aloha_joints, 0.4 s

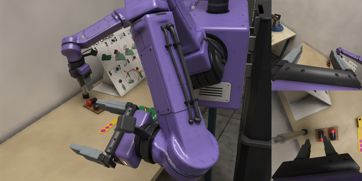R joints 98 2 56 51 80 97 127, 615 -93 106, -2 -24 -97, -92 38 -7, 44. L joints 158 18 -93 137 143 -148 106, 251 484 349, 97 -22 -7, -17 -89 43, 94. Torso joints 729. Base. Camera -3 872 670, 32 -82 -48, -94 -32 -8
[2.765, 0.320, -1.616, 2.398, 2.498, -2.582, 1.851, 1.00, 1.706, 0.039, 0.982, 0.883, 1.388, 1.685, 2.215, 0.47, 0.729, 0.000, 0.000, 0.000]

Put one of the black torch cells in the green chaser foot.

[2.764, 0.324, -1.614, 2.398, 2.499, -2.583, 1.847, 1.00, 1.672, 0.040, 1.008, 0.835, 1.388, 1.764, 2.179, 0.47, 0.730, 0.000, 0.000, 0.000]
